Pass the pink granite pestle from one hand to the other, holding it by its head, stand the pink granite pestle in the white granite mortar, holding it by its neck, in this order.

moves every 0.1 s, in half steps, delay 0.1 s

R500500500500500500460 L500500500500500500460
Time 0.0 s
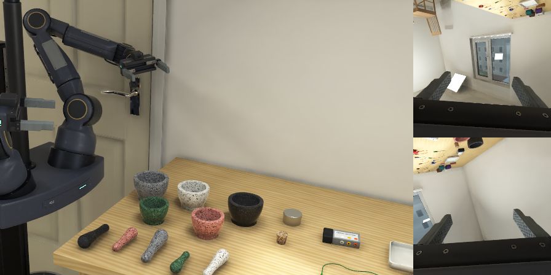C520 R413602560597507523478485596110e331557608 L463597664549507413586484548110e359571715

R509512499496494505460 L500502493505506497460
R524532497489486509460 L499506479514514492460
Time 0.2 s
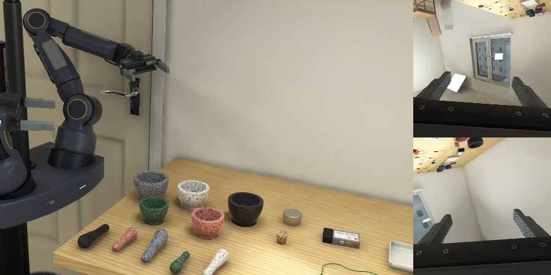C520 R413602560597508524478485596110e331557608 L463597664549507413587484547110e359571715

R544556492482478516500 L498510466522522486500
R558576490475472525500 L499512456530532484460
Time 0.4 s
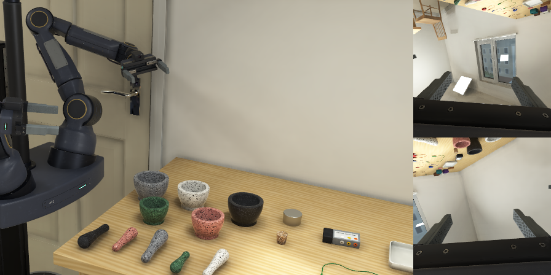C520 R417607560595513529472489595103e332556603 L463598661544511411589477540101e361570716

R564584489472468527461 L501516452535536481460
R564586489472466527500 L502518454534536479470
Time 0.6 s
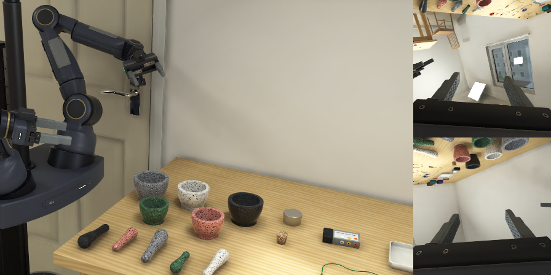C520 R425618558587529540459497591070e336556585 L463600655530522407591464521070e370566719

R561588488470464528500 L502518454534538479500
R560586487470466528500 L507520458537538480500
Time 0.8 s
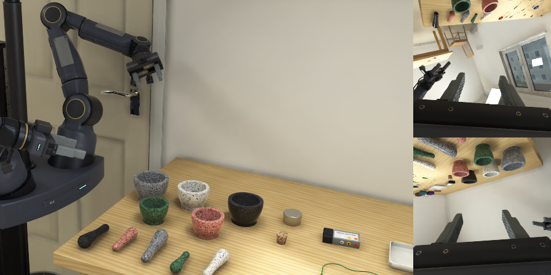C520 R432628557577542548446501584070e341558572 L463602650519533407589455502049e378564720

R560584487472468527500 L512520462535536481500
R559584485471468525500 L516522464534536479500
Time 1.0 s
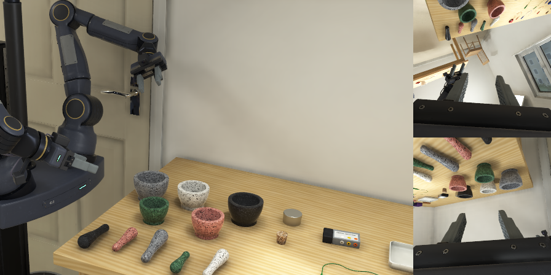C520 R437635556568552552438504578057e344560566 L464604646511542410586451488049e382563720

R558584483471466525500 L520522467534536479500
R556584484472466527500 L522522470534536479500
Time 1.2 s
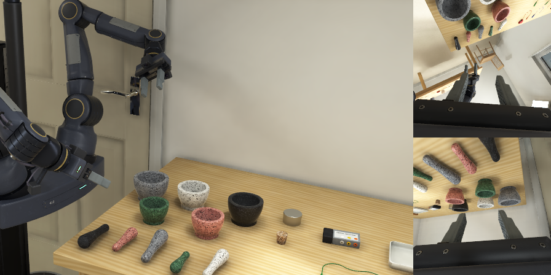C520 R446647554552566554425505566057e356566552 L466607641500556417577447465049e395559718

R552586489470466528500 L524524474534536479500
R550588497469466526500 L526524477534536479500
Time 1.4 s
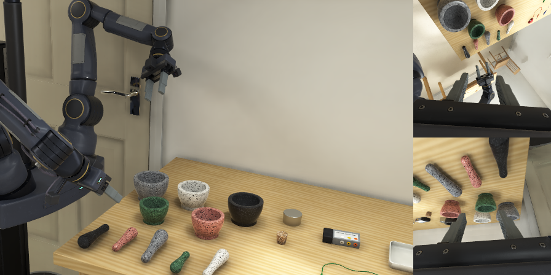C520 R452657552537577552416503555057e368572547 L469610638494567426566447447049e404558716

R536578509477474519500 L526520484529530482500
R520562518484486512500 L520514487524524485500
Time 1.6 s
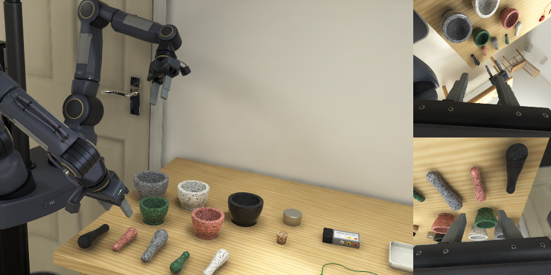C520 R457666553525584548411501545057e378576545 L473613636490575435555449434049e411558714

R507536515491494505500 L512508493515516491500
R500514507
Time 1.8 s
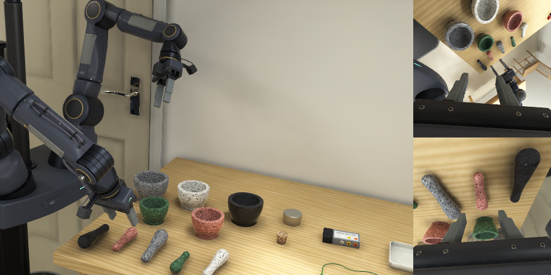C520 R458670554522586546410500543057e381577545 L474613635489579440549451428049e414558713

hold
hold
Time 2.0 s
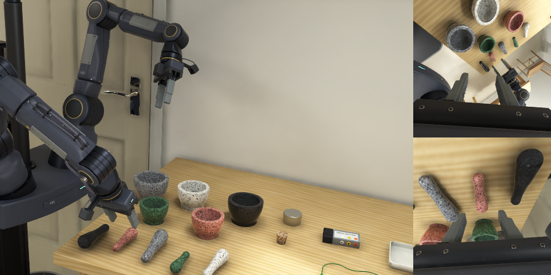C520 R458671555522586546410500543057e382577545 L474614635489580441548452426049e415558712

R498498501
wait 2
R497498502 L497498502
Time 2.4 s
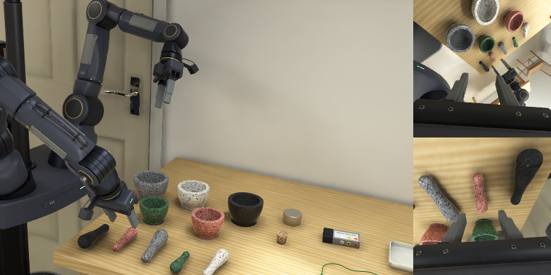C520 R458671555522586546410500543057e382577545 L474614635489580441548452427049e415558712

hold
hold
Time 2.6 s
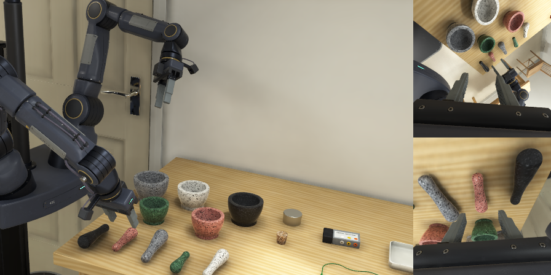C520 R458671555522586546410500543057e382577545 L474614635489580441548452427049e415558713

hold
R505514509
R510530517
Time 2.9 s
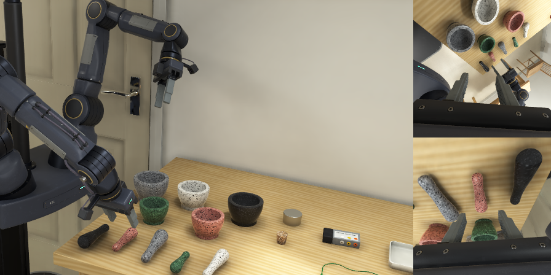C520 R458671555522586546410500543057e382578545 L474614635489580441548452427049e415558713

R513544525
R513548529500498500500
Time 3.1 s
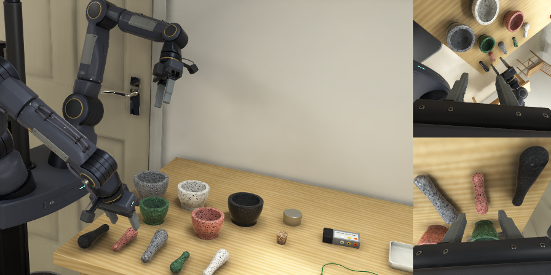C520 R459676557522586546410500543057e385580545 L474614635489580441548452427049e415558713

R511542526
R507532519
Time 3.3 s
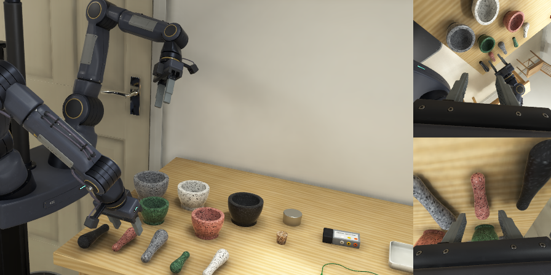C520 R461681560521586546409500542057e389582544 L474614635489580441548452427049e415558713

R503520512
R502512508
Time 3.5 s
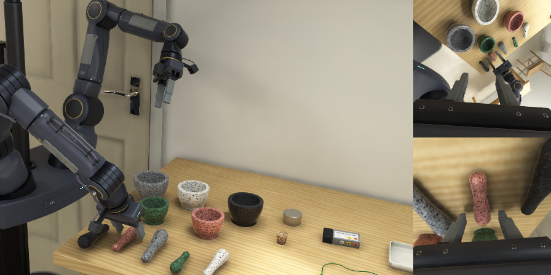C520 R462684562521586546409500542057e390583544 L474614635489580441548452427049e415558713

hold
hold
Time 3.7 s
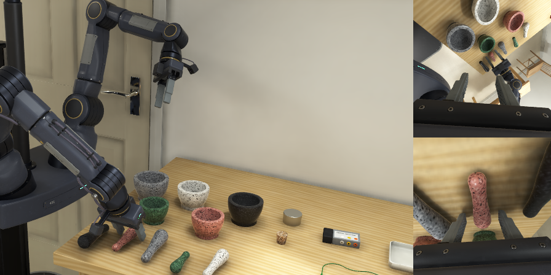C520 R462685563521586546409500542057e391584544 L474614635489580441548452427049e415558713

R497498499500500500460
R498498501500500500460
R498498501500500500460
hold
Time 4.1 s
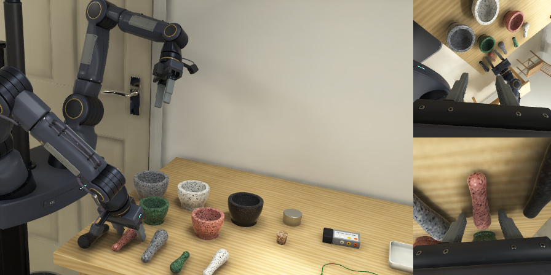C520 R462685563521586546409500542057e391584544 L474614635489580441548452427049e415558713

hold
R498498501500500500460
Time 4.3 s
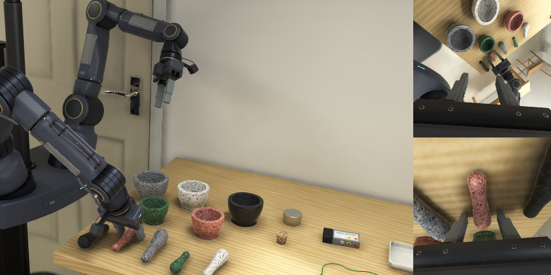C520 R462685563521586546409500542045e391584544 L474614635489580441548452427049e415558713

R500498500500500500470
hold
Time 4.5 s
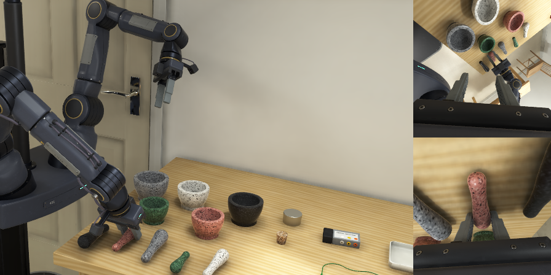C520 R462685563521586546409500542030e391584544 L474614635489580441548452427049e415558713

hold
hold
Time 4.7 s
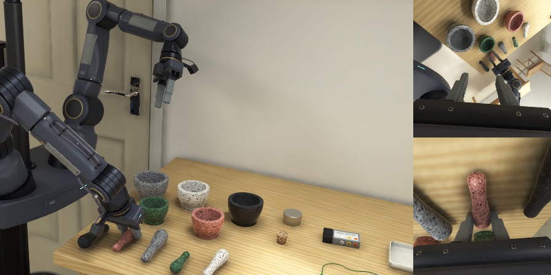C520 R462685563521586546409500542030e391584544 L474614635489580441548452427049e415558713

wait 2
R498486501 L499500498502500499500
R498472501499498498500 L500500496
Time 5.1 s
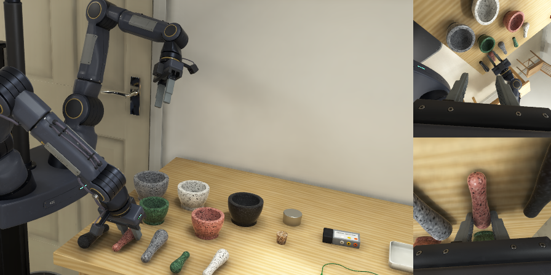C520 R462684563521586546409500542030e390583544 L474614635489580441548452426049e415558712

R498456504491484494500e483480510 L502502492502502499500
R499446506482468490500e483474518 L504504491503504498500
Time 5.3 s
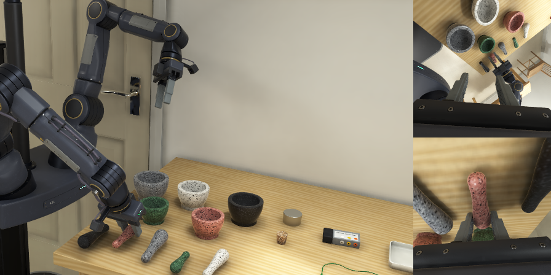C520 R462682563521586546408501540030e390582544 L474614634489580442548453426049e416558712

R501450509476458487500 L504504488503504498500
R502460511473454486500 L504504488503504498500
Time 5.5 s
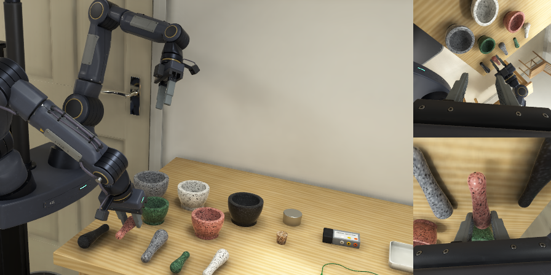C520 R462676563519589541404508526030e387579546 L475615633489581443546453425049e417558712

R503464517472452485500 L506506487503504498500
R505468520473452486500 L506504487502504496500
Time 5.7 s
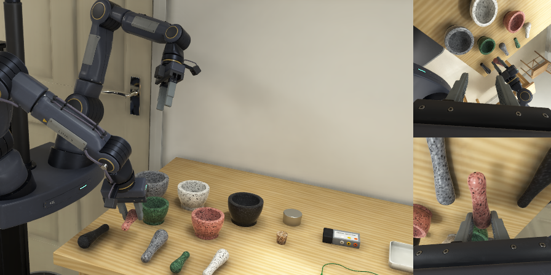C520 R463671565517593533401517503030e386575551 L476615631489582444544454423049e420558710

R507472524472452485500 L505504485502504496500
R507476526474454485500 L505506485503502498500
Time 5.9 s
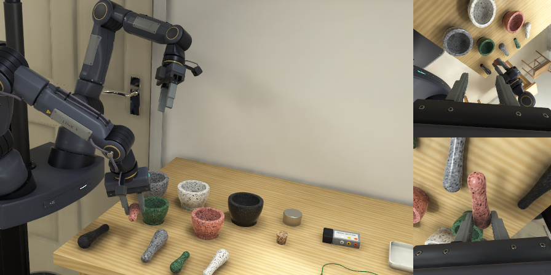C520 R464668567516595528403520487030e386574552 L477616630489583445543454422049e421558710

R508478528472452485500 L506506487503502498500
R509480530472452485500 L504504488503504498500
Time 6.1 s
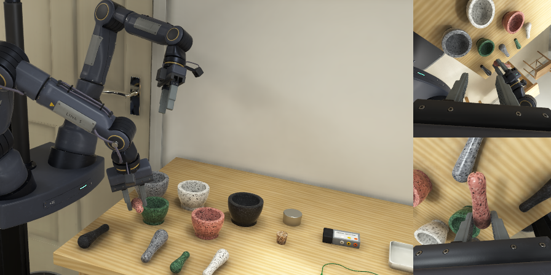C520 R465666571518596519410524463030e386571556 L478617628489584447542455421049e424559708

R511482533473452486500 L504504488503504498500
R513482532473452486500 L506504487503504498500
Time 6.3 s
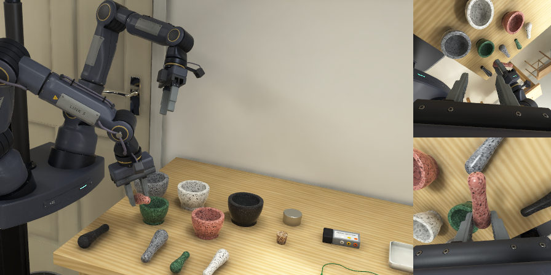C520 R466664574520597513420524445030e386570559 L479617626489585448540456420049e426559707

R512482530473452483500 L506504487503504498500
R512482530473454483500 L503504486503504498500
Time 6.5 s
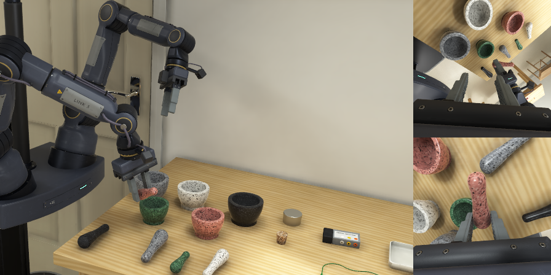C520 R468663577523597508430522432030e386569560 L479618625488585449539457419049e427559707

R511482533474454485500 L503504486503504498500
R511482533473454486500 L506504487502502496500
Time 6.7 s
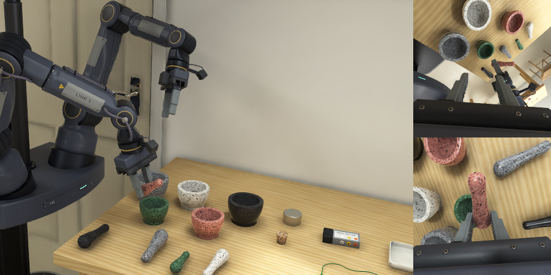C520 R469660581529596502449517416030e386567564 L480619623488586451537458417049e429559705

R513482532472454485500 L506506487502502496500
R514480534473452483500 L505506485503504498500
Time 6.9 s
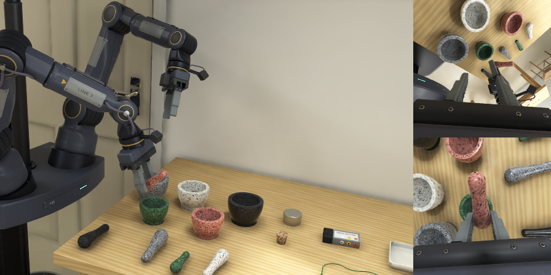C520 R471659584532595498461511409030e385566565 L481619622489587451536458417049e430559704

R512480535473452483500e498494508 L505504485505504497500
R511482533474454485500 L505504485503504498500
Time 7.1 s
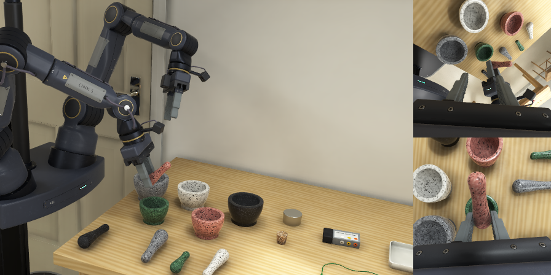C520 R473657588540591494484501401030e385565567 L482620620489588454534459415049e433560702

R512482535472452485500 L504504488503504498500
R513480537472452485500 L506504487503504498500
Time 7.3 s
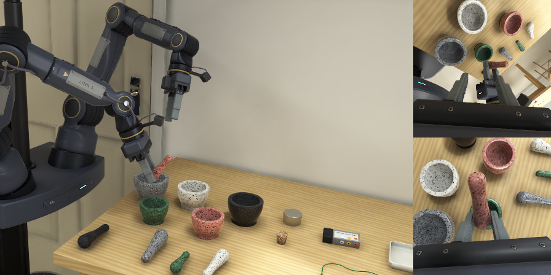C520 R474655592547588493502491400030e385564568 L483621619489589455532460414049e435560701

R513478537473452483500 L506504487503502498500
R512480535474454485500 L504504488503502498500
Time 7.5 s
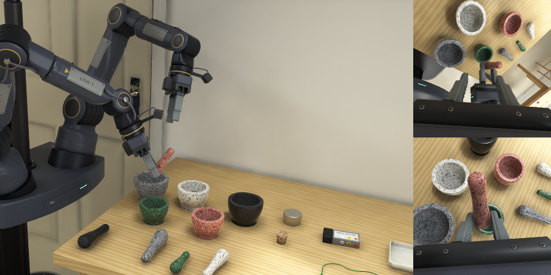C520 R476653596553585493519480404030e384563570 L484621617489589456531461413049e436561699

R509484530478462488500 L502502492
R506488522485472491500 L501500494501502497500
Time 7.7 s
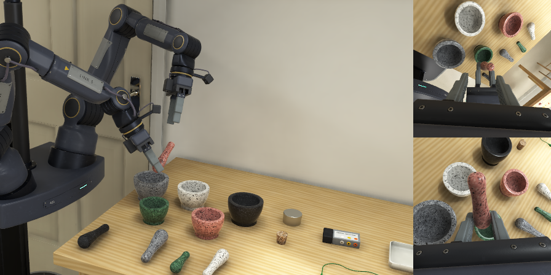C520 R477651599557582494530472409030e384563571 L484622616489590457530462413049e437561698

R503492512492484495500
hold
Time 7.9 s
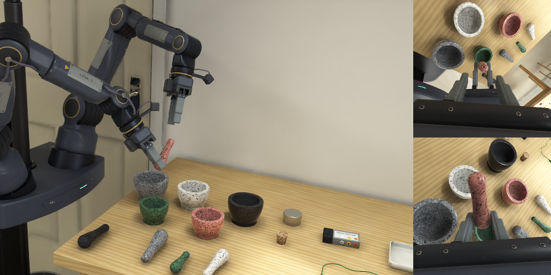C520 R478650601560580495537467413030e384563571 L484622616489590457529462412049e437561698

L497500499
hold
L497502499
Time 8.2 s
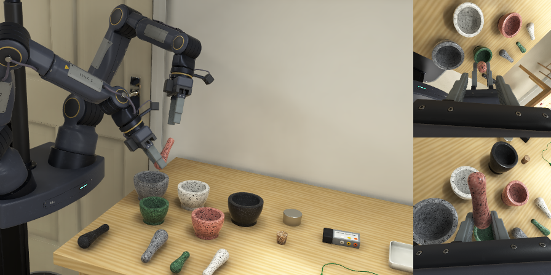C520 R478650601560580496538467414030e384563571 L484622615489590457529462412049e437561698

L496514493
L493532485
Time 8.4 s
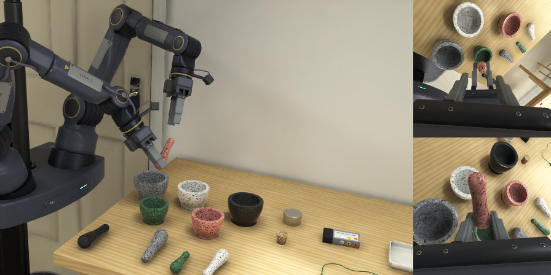C520 R478650601560580496538467414030e384563571 L484623615490590457529462412049e437561698

L491546477
L490552476
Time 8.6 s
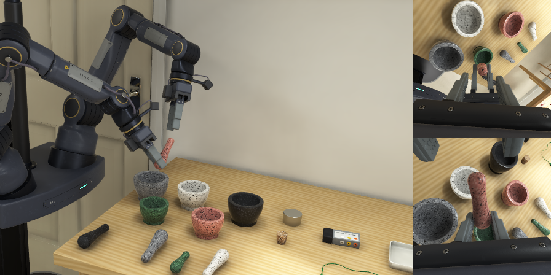C520 R478650601560580496538467414030e384563571 L483628612489590457529462412049e439562696

L491548477
L494536483
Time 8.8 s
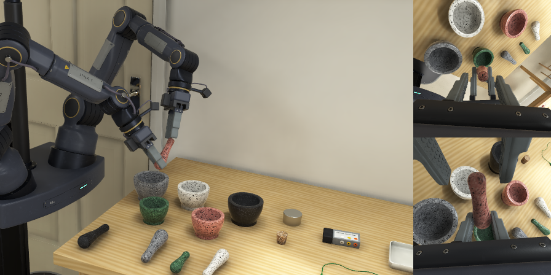C520 R478650601560580496538467414030e384563571 L483633610489590458529462412049e440562695

L495520489
L496512493
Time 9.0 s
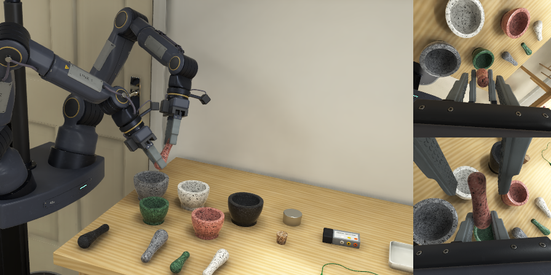C520 R478650601560580496538467414030e384563571 L482637609489590458529462412049e442563694

hold
hold
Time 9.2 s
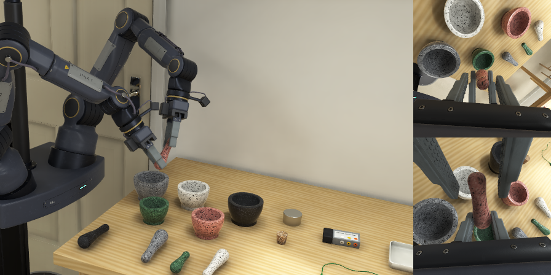C520 R478650601560580496538467414030e384563571 L482638608489590457529462412049e443563693

L498498501500500500460
L498498501500500500460
L498498501500500500460
hold
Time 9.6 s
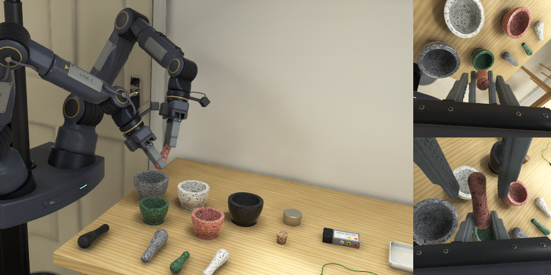C520 R478650601560580496538467414030e384563571 L482638608489590457529462412044e443563693

L497498499500500500464
hold
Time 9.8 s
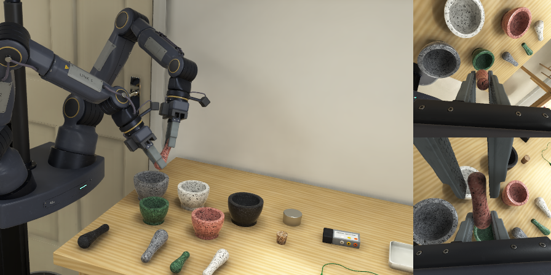C520 R478650601560580496538467414030e384563571 L482638608489590457529462412022e443563693

hold
hold
